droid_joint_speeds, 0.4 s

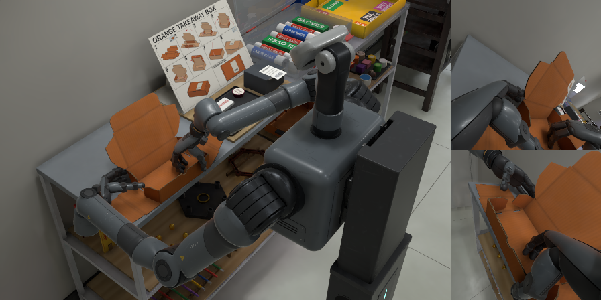R joints 48 50 -66 109 49 -64 45, 539 -70 825, -22 -5 -97, 87 44 -22, 57, tips 18 8 123, 27 81 124, 6 82 123, -15 76 121. L joints 27 23 -6 67 101 -65 11, 631 105 860, -27 -96 -12, -96 25 16, 96, tips 17 12 122, 29 -106 123, 6 -106 125, -18 -106 121. Torso joints 638. Base. Camera -379 865 2002, 49 -59 -65, -78 -62 -2

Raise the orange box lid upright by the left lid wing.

[0.00, 0.00, 0.00, 0.00, 0.00, 0.00, 0.00, 0.40, 0.000, 0.000, 0.000, 0.000, 0.000, 0.000, 0.000, 0.000, 0.000, 0.000, 0.000, 0.000, -0.15, -0.10, 0.08, 0.09, 0.07, 0.03, -0.36, 0.00, 0.000, 0.000, 0.000, 0.001, 0.003, 0.001, 0.000, 0.000, 0.000, 0.000, 0.000, 0.000, 0.000, 0.000, 0.000, 0.000]
